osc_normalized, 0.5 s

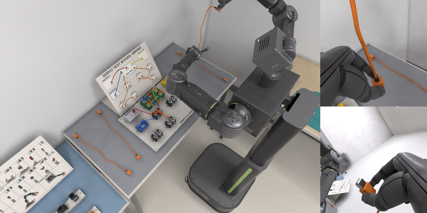R 445 -225 1388, 22 64 -74, -11 77 63, 5, tips 14 26 104, 13 50 106, 6 38 53, -8 36 47, -18 35 42. L 518 -212 1016, -19 -40 -90, -91 42 1, 5, tips 13 -27 105, 13 -53 105, 5 -36 63, -8 -34 56, -18 -33 50. Base. Camera -21 725 2067, 37 -40 -84, -75 -66 -2

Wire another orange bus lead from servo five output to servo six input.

[0.000, 0.000, 0.000, 0.000, 0.000, 0.000, 1.00, -0.007, 0.001, 0.000, 0.003, -0.010, -0.006, 0.000, 0.000, 0.000, 0.000, 0.000, 0.000, 0.000, 0.000, 0.000, 0.000, 0.000, 0.000, 0.000, 0.000, 0.000, 0.99, 0.006, -0.072, -0.028, 0.013, 0.067, -0.027, 0.002, 0.000, -0.019, 0.000, 0.001, -0.013, -0.001, -0.003, -0.013, 0.000, 0.000, 0.000]
